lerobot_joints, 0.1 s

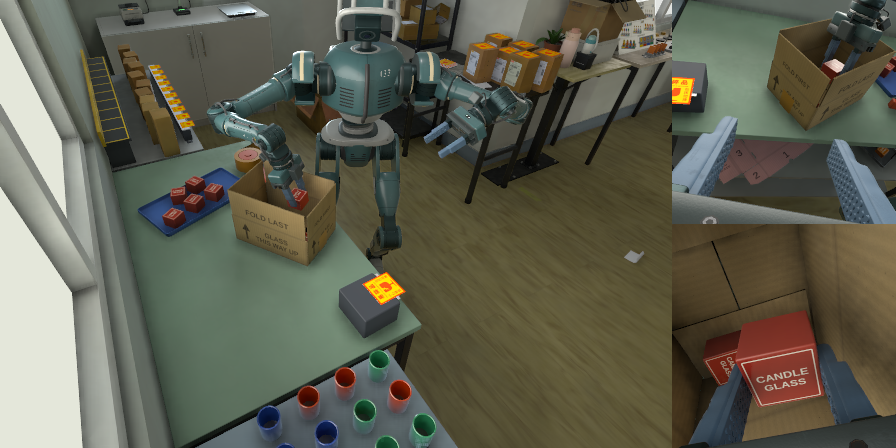R joints 72 53 -65 99 93 -90 -17, 474 -221 141, 1 29 -96, -87 46 14, 48. L joints 73 61 -50 104 120 -64 147, 486 165 327, 26 -83 -49, -95 -31 1, 70. Torso joints 322. Base. Camera 1434 -133 880, -75 2 -66, 2 100 1
{"right_j1.pos": 71.7, "right_j2.pos": 53.3, "right_j3.pos": -64.8, "right_j4.pos": 99.3, "right_j5.pos": 93.0, "right_j6.pos": -89.7, "right_j7.pos": -17.1, "right_grip.pos": 44, "left_j1.pos": 72.9, "left_j2.pos": 61.3, "left_j3.pos": -50.4, "left_j4.pos": 103.9, "left_j5.pos": 119.6, "left_j6.pos": -63.7, "left_j7.pos": 147.5, "left_grip.pos": 63, "t1.pos": 321.7, "forward.pos": 0.0, "left.pos": 0.0, "turn_left.pos": 0.0}

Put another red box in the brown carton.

{"right_j1.pos": 66.3, "right_j2.pos": 53.6, "right_j3.pos": -67.2, "right_j4.pos": 99.0, "right_j5.pos": 89.2, "right_j6.pos": -83.3, "right_j7.pos": -19.1, "right_grip.pos": 41, "left_j1.pos": 72.9, "left_j2.pos": 61.2, "left_j3.pos": -50.4, "left_j4.pos": 103.9, "left_j5.pos": 119.6, "left_j6.pos": -63.7, "left_j7.pos": 147.4, "left_grip.pos": 63, "t1.pos": 322.1, "forward.pos": 0.1, "left.pos": 0.0, "turn_left.pos": 0.0}
